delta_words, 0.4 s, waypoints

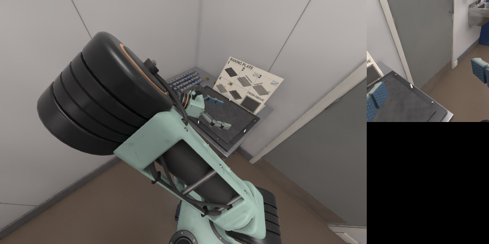R 186 406 358, 93 35 -7, -2 -12 -99, 138. Base. Head 12 52. Camera 715, 0 79 62, 100 0 0

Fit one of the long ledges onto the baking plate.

R right 0 B516565399
